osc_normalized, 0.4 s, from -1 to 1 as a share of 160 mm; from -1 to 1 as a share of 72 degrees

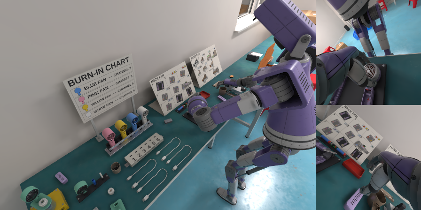R 397 -184 114, 39 1 -92, 91 15 38, 64, tips 15 7 125, 24 87 125, 6 86 126, -10 40 66. L 313 135 40, 0 -1 -100, 83 56 0, 50, tips 17 -13 124, 24 -78 125, 6 -78 125, -10 -42 56. Base. Camera -23 918 899, 56 -51 -65, -70 -71 -5

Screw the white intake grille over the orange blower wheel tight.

[0.000, 0.000, 0.000, 0.000, 0.000, 0.000, -0.33, 0.000, 0.000, 0.000, 0.000, 0.000, 0.000, 0.000, 0.000, 0.000, 0.000, 0.000, 0.000, 0.002, 0.003, 0.000, -0.001, -0.005, -0.160, 0.27, -0.011, -0.006, -0.006, 0.000, 0.000, 0.000, 0.000, 0.000, 0.000, 0.000, -0.008, -0.004, 0.000, 0.000, 0.000]
